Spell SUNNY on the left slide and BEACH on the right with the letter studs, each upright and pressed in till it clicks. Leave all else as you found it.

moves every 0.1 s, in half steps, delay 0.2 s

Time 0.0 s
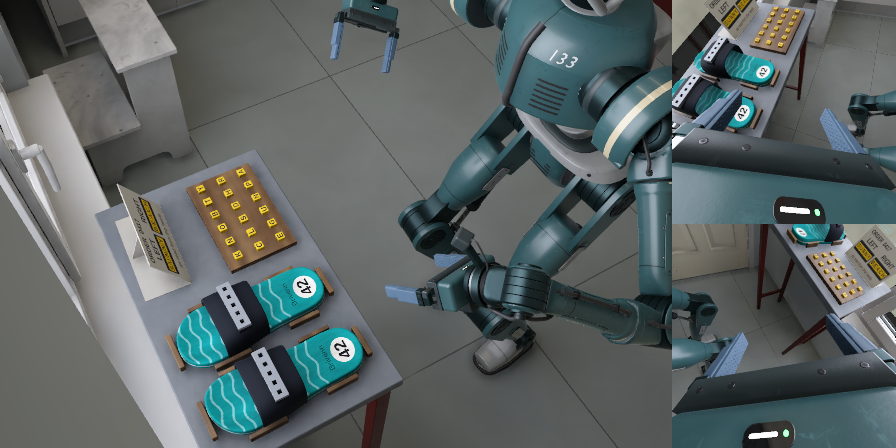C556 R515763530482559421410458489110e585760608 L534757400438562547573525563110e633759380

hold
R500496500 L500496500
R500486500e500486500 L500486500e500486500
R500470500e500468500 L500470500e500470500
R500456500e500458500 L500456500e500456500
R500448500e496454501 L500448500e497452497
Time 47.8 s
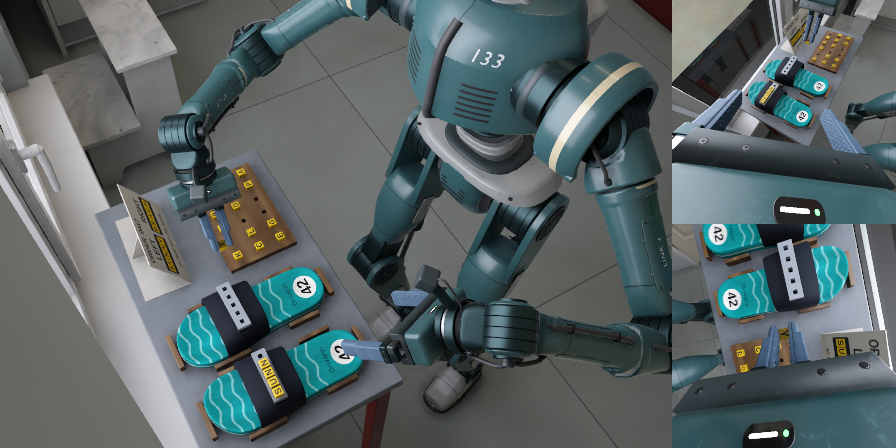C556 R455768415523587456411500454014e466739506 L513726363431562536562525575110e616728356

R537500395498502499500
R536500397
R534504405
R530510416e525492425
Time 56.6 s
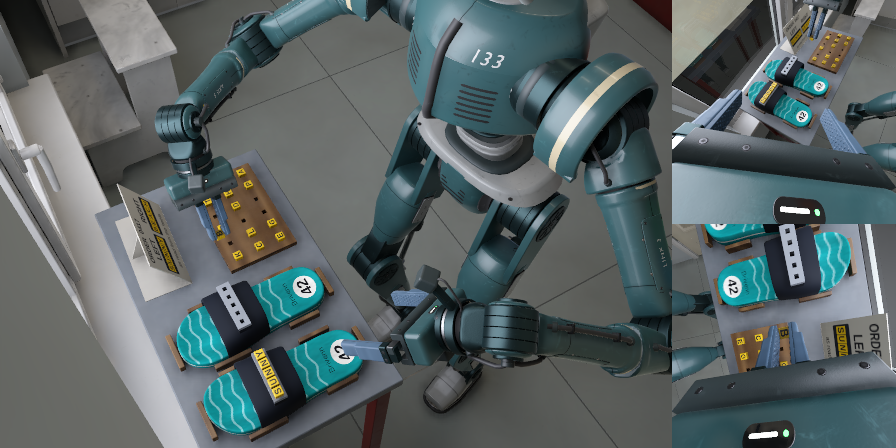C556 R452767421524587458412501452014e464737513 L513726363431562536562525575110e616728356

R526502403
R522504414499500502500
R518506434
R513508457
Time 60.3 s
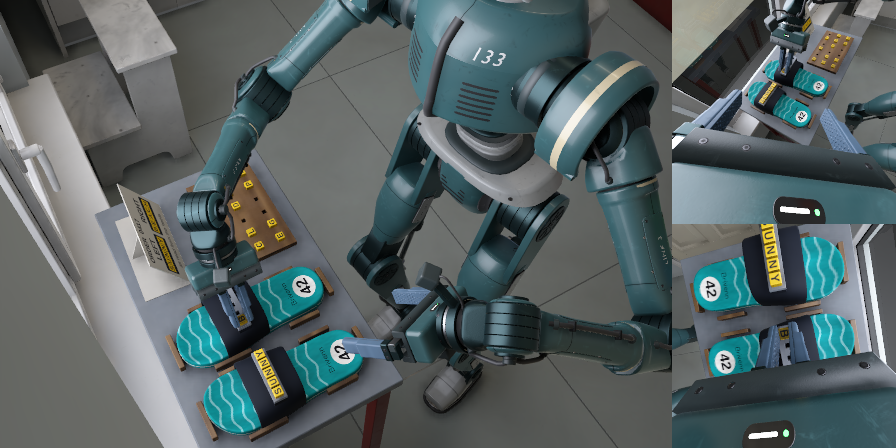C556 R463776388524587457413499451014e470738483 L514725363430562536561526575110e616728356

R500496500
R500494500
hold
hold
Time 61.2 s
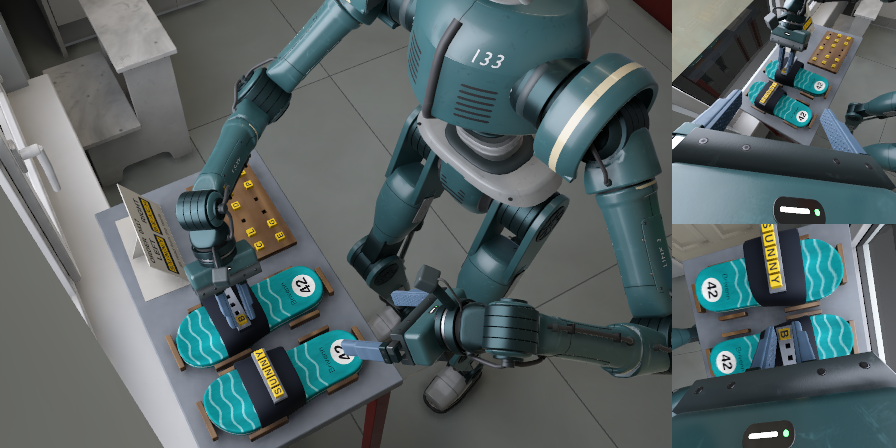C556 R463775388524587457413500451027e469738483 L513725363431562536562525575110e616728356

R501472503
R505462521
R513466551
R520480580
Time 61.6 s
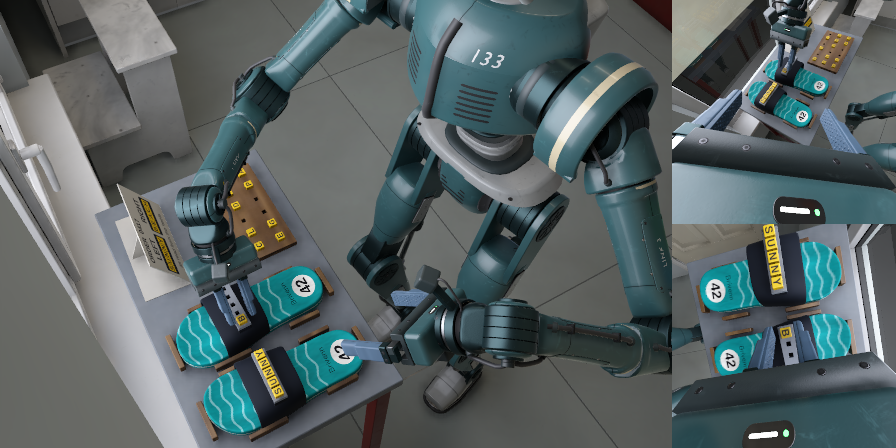C556 R463770389524587457413500451027e468737484 L513726363431562536562525575110e616728356

R523490595
R524498600503502499500e505520594
R526502601e510516597
R526506601e513508601
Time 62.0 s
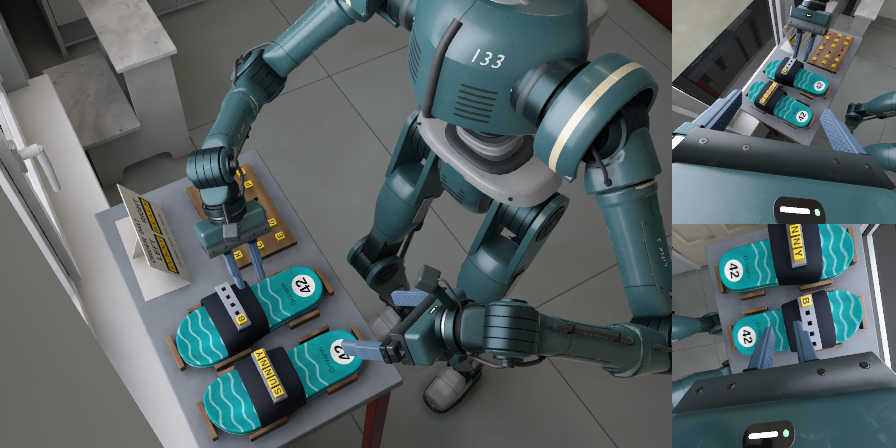C556 R468767407523587457413500451027e467741502 L513726363431562536562525575110e616728356

R525512603
R523528595
R522550585
R519566570
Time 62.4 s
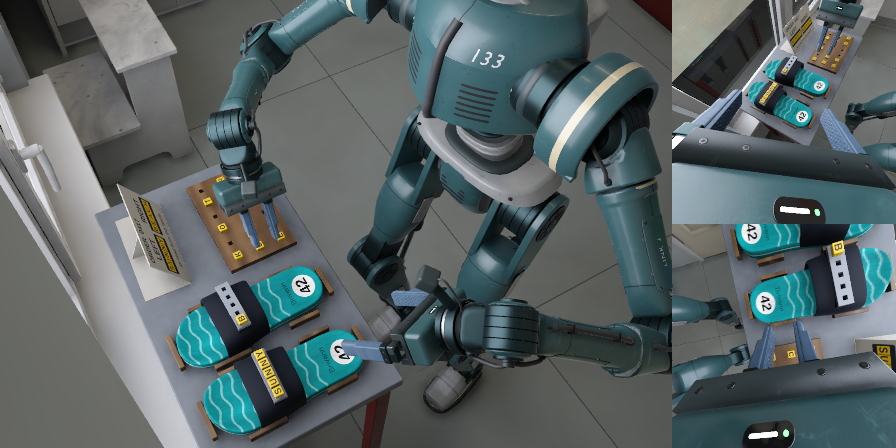C556 R473770428523588458412500452027e470741523 L513725363431562536562525575110e616728356

R514570553502500501500
R508562534
R504546518
R501530507
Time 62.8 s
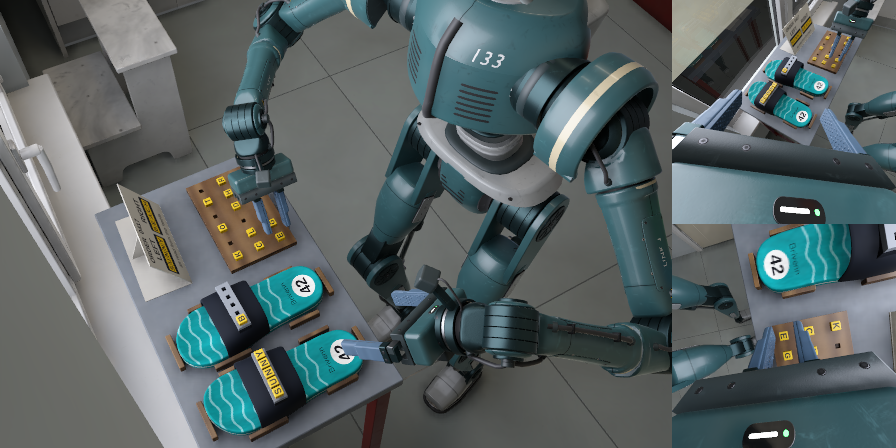C556 R475782439522588458412499452027e475740535 L513726363431562536562525575110e616728356

hold
hold
hold
hold
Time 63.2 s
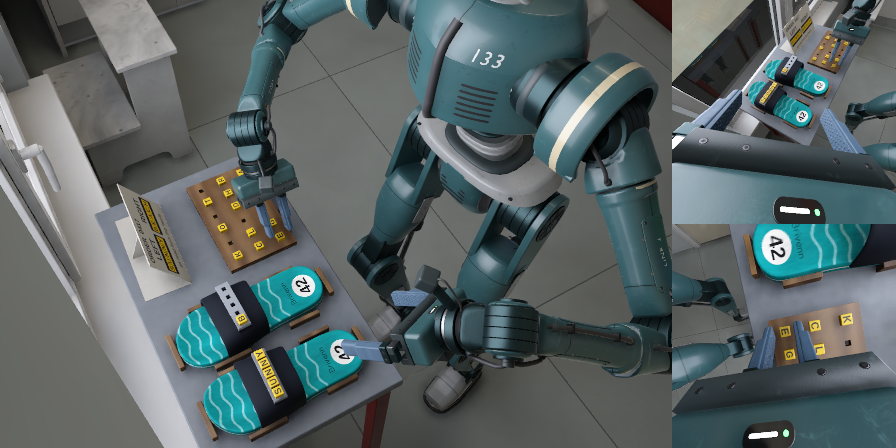C556 R476787441522588458412500452027e477740537 L513726363431562536562525575110e616728356

hold
R499498497
hold
R501500498
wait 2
R502510501
R502520501501500498500
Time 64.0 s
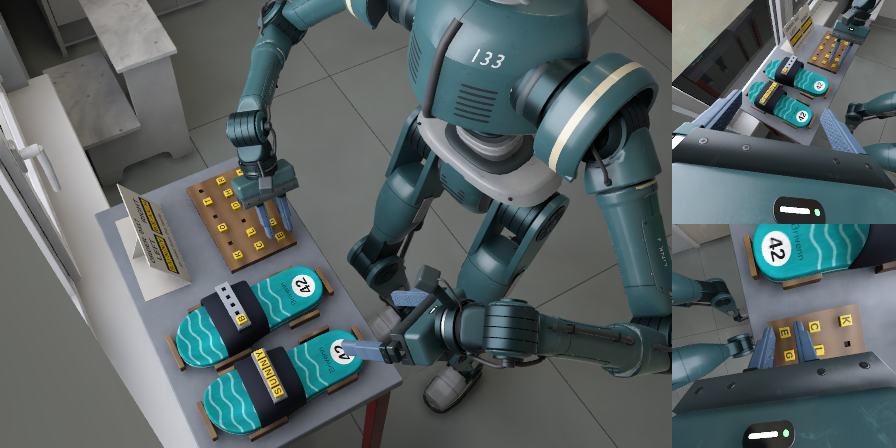C556 R476787440522588458412500452027e477741537 L513726363431562536562525575110e616728356

R501524503
R502520501
R502512501
hold
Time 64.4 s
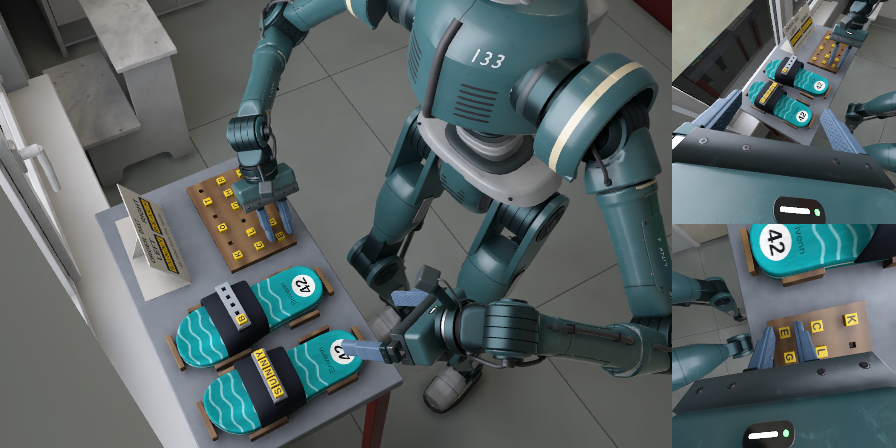C556 R476791441523588459412501452027e478741537 L513726363431562536562525575110e616728356

hold
R500500500500500500473
hold
hold
hold
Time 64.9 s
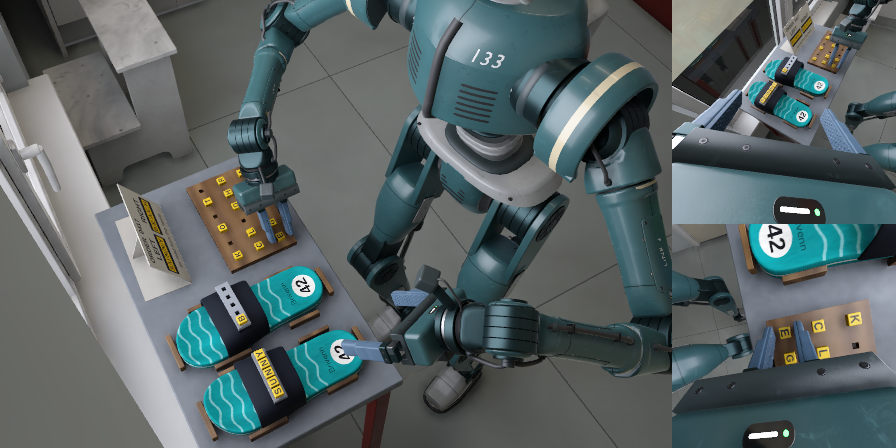C556 R476791441523588459412501452023e478742537 L513726363431562536562525575110e616728356

hold
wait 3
R500484500
R498464499e496496500
R496440498e488492498
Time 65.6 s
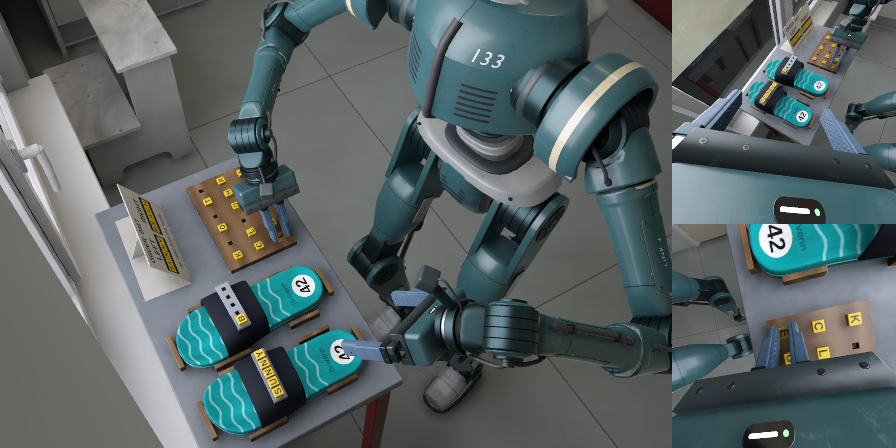C556 R476791441523588459412501452014e478742537 L513726363431562536562525575110e616728356

R497426494
R492418482
R485418464
R477444439
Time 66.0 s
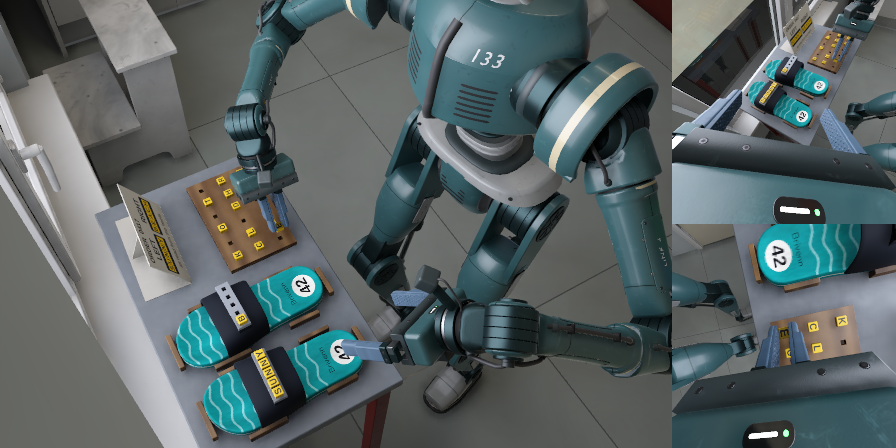C556 R476778440523588459412500452014e474739535 L513726363431562536562525575110e616728356

R468474418
R463492406500498500500
R459498404
R459500404
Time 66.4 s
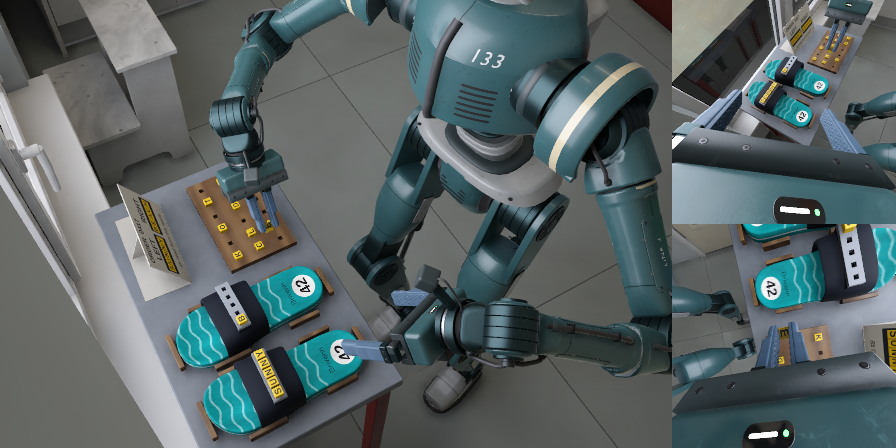C556 R470768426524588459413501452014e468740517 L513726363431562536562525575110e616728356

R462502408
R467508415e499492415
R470512426499500502500e504492427
R476516448
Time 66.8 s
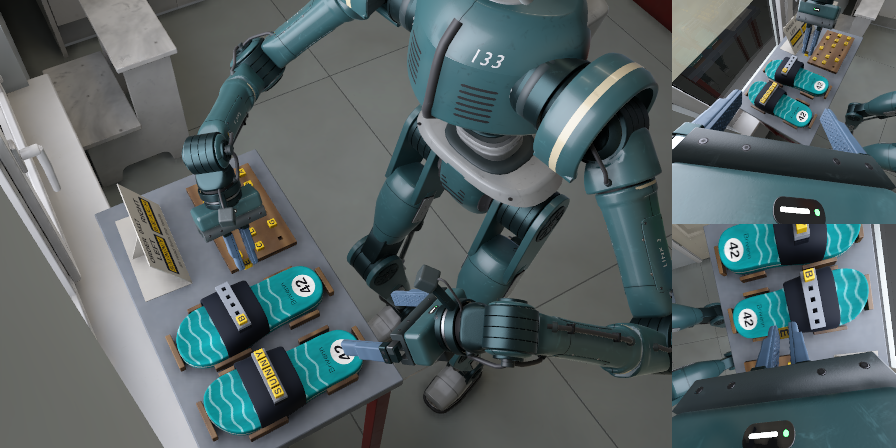C556 R462768407524588459413501451014e466739497 L513726363431562536562525575110e616728356

R484514466
R493510484
hold
hold
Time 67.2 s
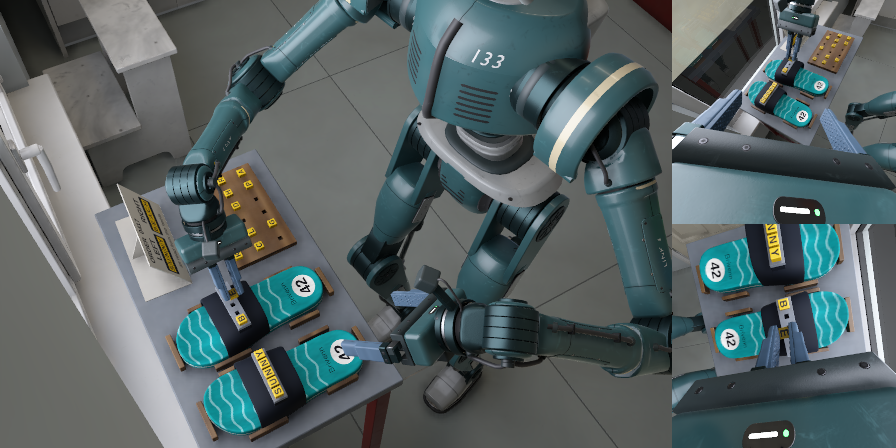C556 R458771397524588459413501451014e466737490 L513726363431562536562525575110e616728356

hold
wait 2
R502502501
hold
hold
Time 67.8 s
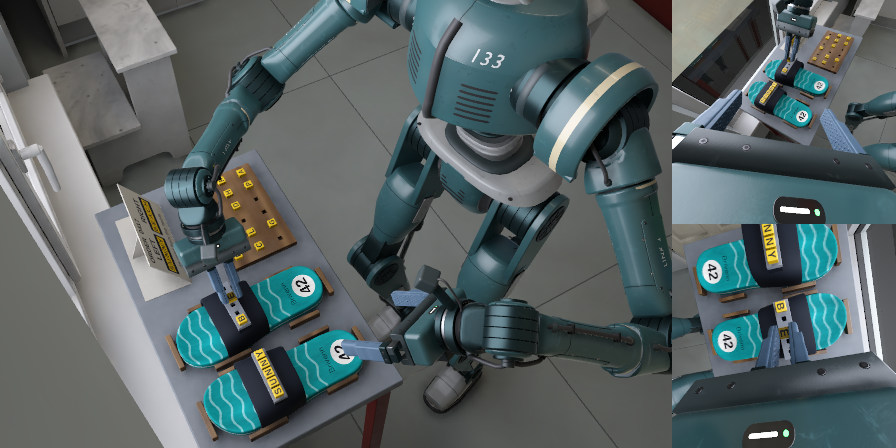C556 R458771396524588459413500451014e466737490 L513726363431562536562525575110e616728356

hold
R502502492
R507504483
R511508476500498500500
R511512476
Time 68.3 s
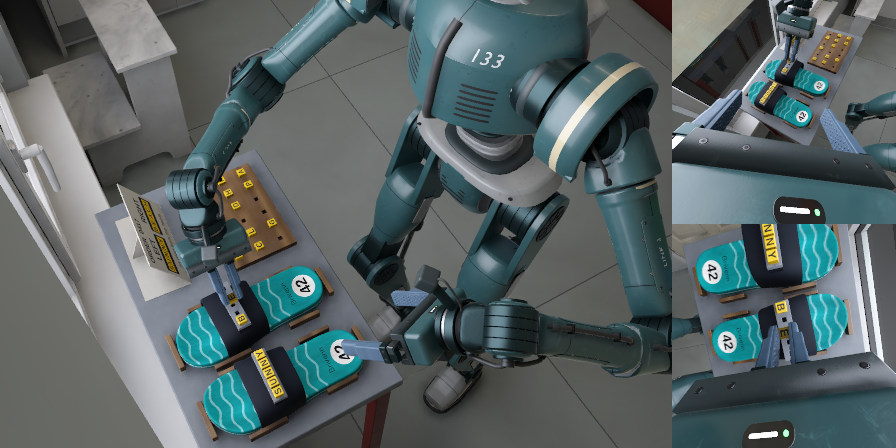C556 R459772395524588459413501451014e467737488 L513726363431562536562525575110e616728356

R506514485
R503516495
R501516498
R501520498
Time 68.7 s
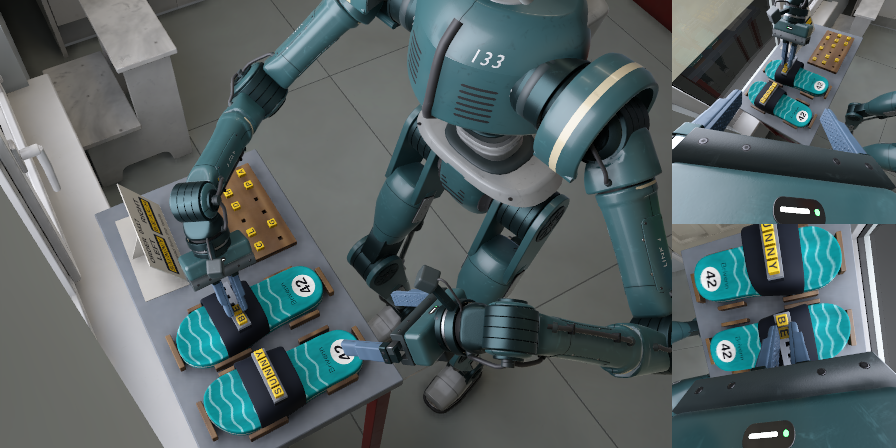C556 R460774392524588459413501450014e468737485 L513725363431562536562525575110e616728356

R502526496
R502532496
R503528495
R504532493
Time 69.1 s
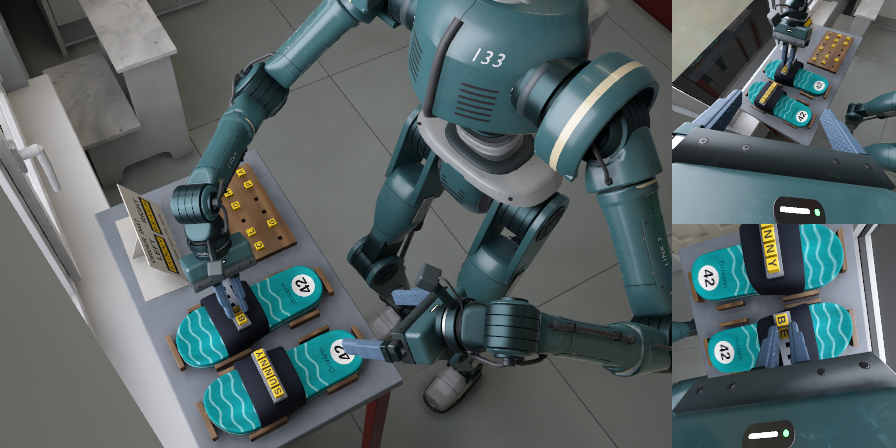C556 R461776392524588459413500450014e468738485 L514725363430562536562526575110e616728356

R504534493
hold
hold
R502524496
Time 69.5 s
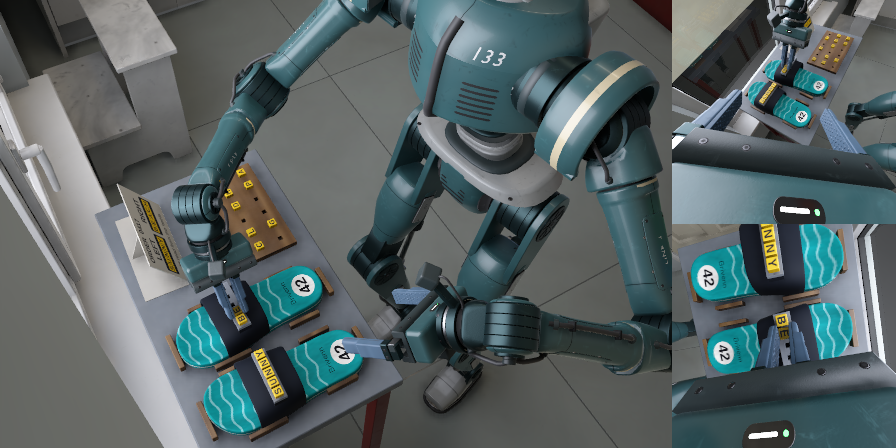C556 R461776392524588459413500450014e468738485 L514725363430562536561526575110e616728356

R501514498
R500504500
R500496500
R500494500
hold
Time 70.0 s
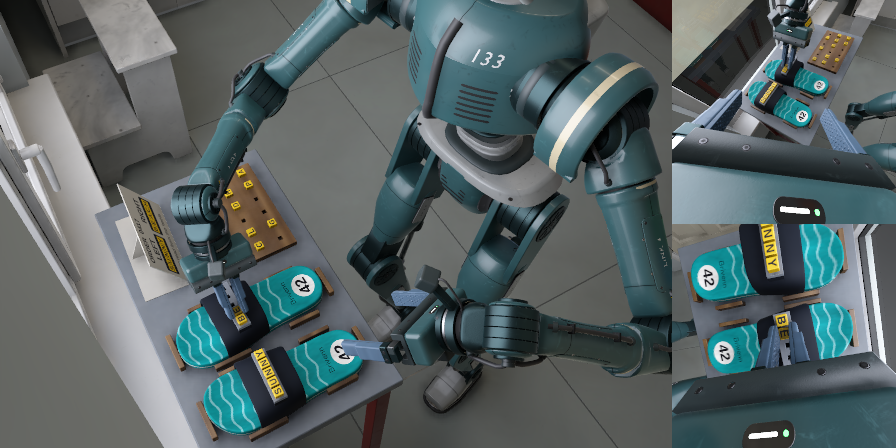C556 R461776392524588459413500450014e468738486 L513726363431562536562525575110e616728356

hold
R500494500500500500513
hold
hold
hold
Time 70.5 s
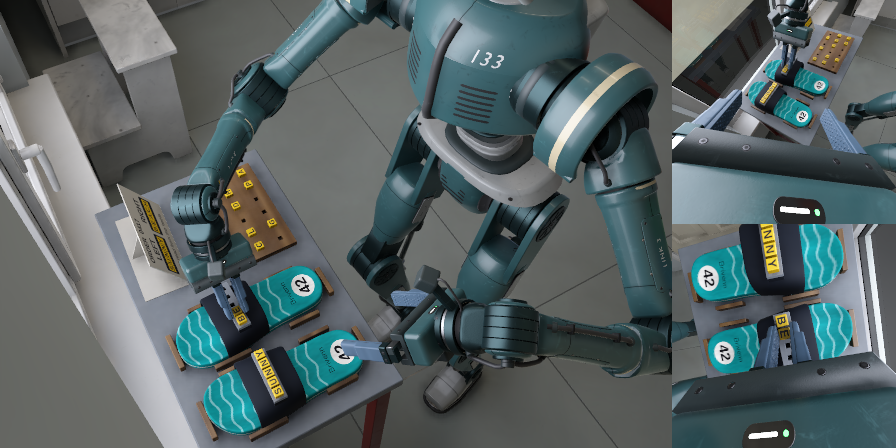C556 R461775391524588459413500450026e468737486 L513725363431562536562525575110e616728356

R499490502
R500470504
R497460521
R496466553e491506545
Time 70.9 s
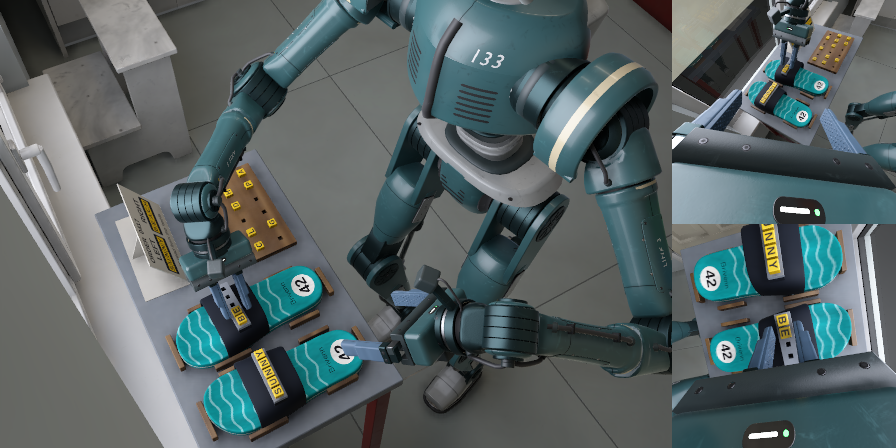C556 R461772392524588459413500450027e467737486 L513726363431562536562525575110e616728356

R496480582
R494490597
R495498605500502500500
R494502606
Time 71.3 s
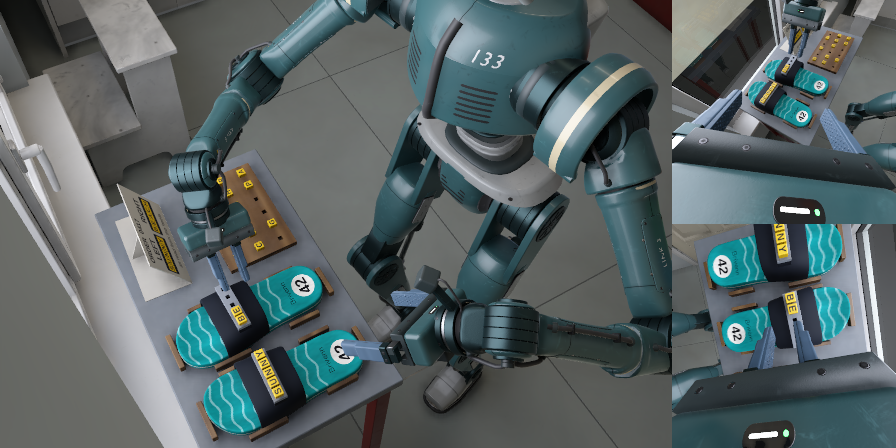C556 R460767404524588459413500450027e465738494 L513726363431562536562525575110e616728356

R495502605
R493500604e511490600
R495502605
R494504606
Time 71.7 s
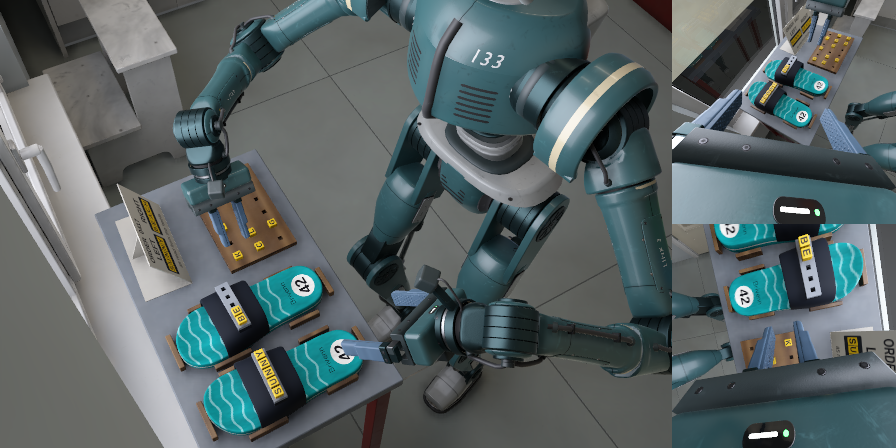C556 R458767429523588458413499451027e466737521 L513725363431562536562525575110e616728356

R494506606
R493508604501502498500
R494512602e527448595
R493516604e531438593
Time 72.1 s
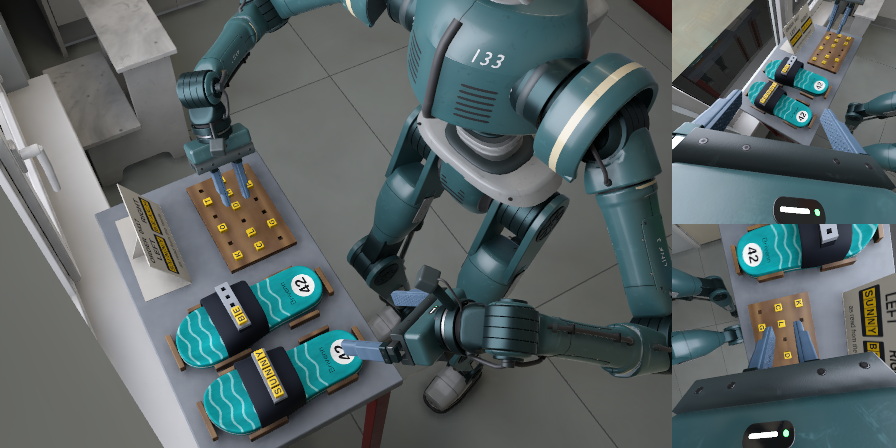C556 R457768450523588458412500452027e470729543 L513726363431562536562525575110e616728356

R495526600
R494542593
R496556578
R497564560
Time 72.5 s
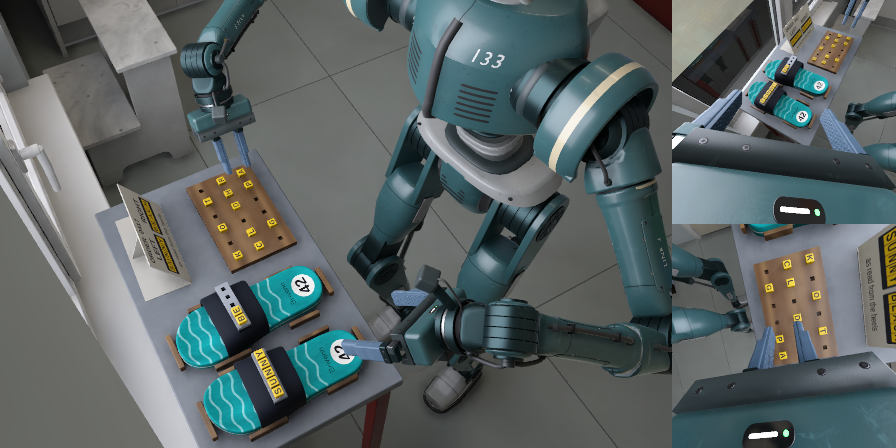C556 R455773471522588458412500452027e476716561 L513725363431562536562525575110e616728356

R498560537
R499548518
R501530507
R499514502
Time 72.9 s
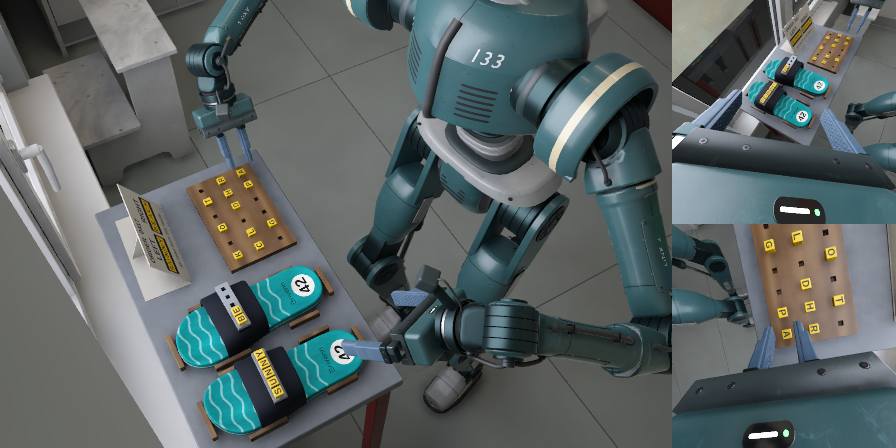C556 R455785480522588458412500452027e480715564 L513726363431562536562525575110e616728356

R500504500
hold
hold
hold
R498510499
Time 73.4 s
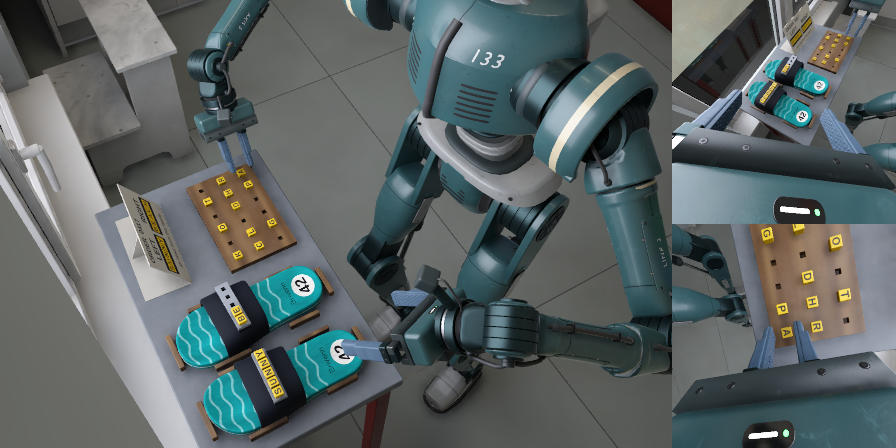C556 R455787480522588459412500452027e480716564 L513726363431562536562525575110e616728356

R497520501
R497522501
R499518502
R498510499
hold
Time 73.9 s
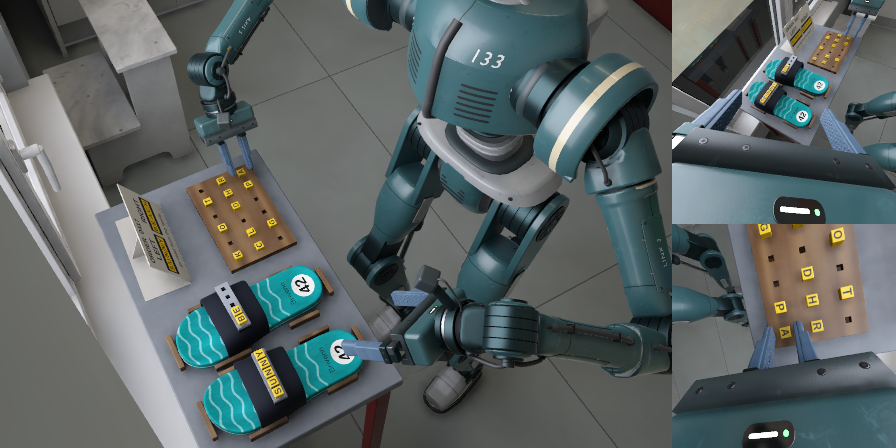C556 R454790480522588459412500452027e481718563 L513726363431562536562525575110e616728356

hold
R502502501500500500473
hold
R500500500
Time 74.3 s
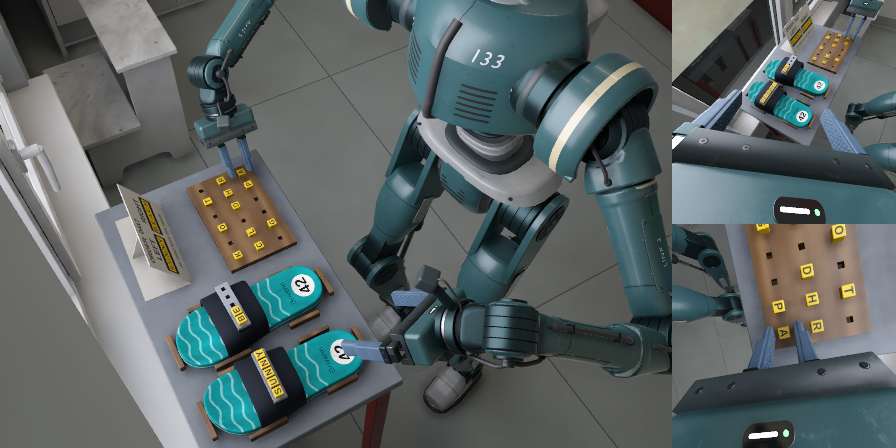C556 R454791480522588459412500452027e481719563 L513726363431562536562525575110e616728356

hold
hold
hold
R500484500
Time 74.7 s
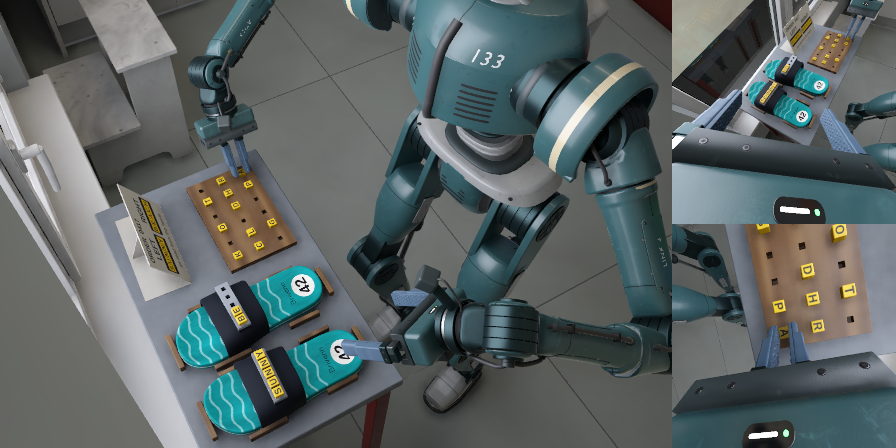C556 R454791480522588459412500452014e481719563 L513726363431562536562525575110e616728356

R500466496
R501448478
R502440455
R500436434
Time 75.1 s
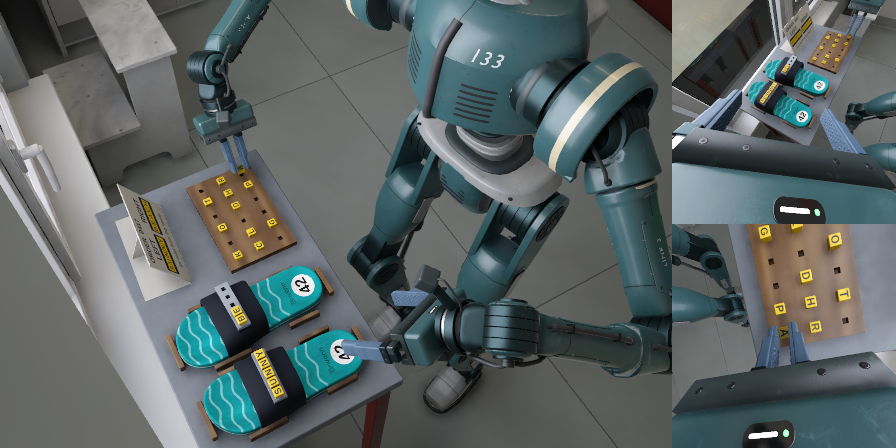C556 R454787479522588459412500452014e480717563 L513726363431562536562525575110e616728356

R501440420
R501450411
R500462404
R500472397500498500500
